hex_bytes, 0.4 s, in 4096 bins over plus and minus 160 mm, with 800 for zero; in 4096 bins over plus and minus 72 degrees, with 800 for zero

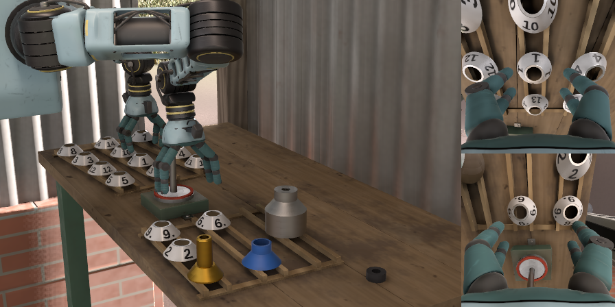R -98 492 1399, 8 99 -15, -89 0 -45, 103, tips 19 -59 131, 19 60 131, -19 59 131, -19 -59 131. L -243 528 1819, 0 100 0, 82 0 57, 76, tips 19 46 131, 19 -46 131, -19 -46 131, -19 46 131. Base. Camera 599, -1 29 96, 100 2 0

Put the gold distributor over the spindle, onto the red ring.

D4A9B984F80C75C80714E8008008008008008008008008008008008007F77FD7FD80080080052F800800800800800800800800800800800800800800800
